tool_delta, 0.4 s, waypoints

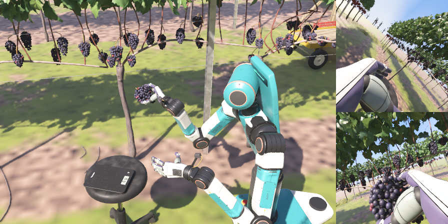R -148 880 1579, -90 33 28, 11 -46 88, 90, tips 15 1 123, 20 107 116, 3 104 123, -14 101 121, -28 101 99. L -33 969 1157, -34 13 93, 94 4 34, 93, tips 15 10 122, 21 -103 119, 4 -105 123, -13 -106 119, -28 -102 98. Camera 1748, -1 53 85, 100 2 0

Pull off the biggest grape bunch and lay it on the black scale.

R523412529531493483485t502525499i500495502m501491501r501499500l500500500 L500500501500500500500
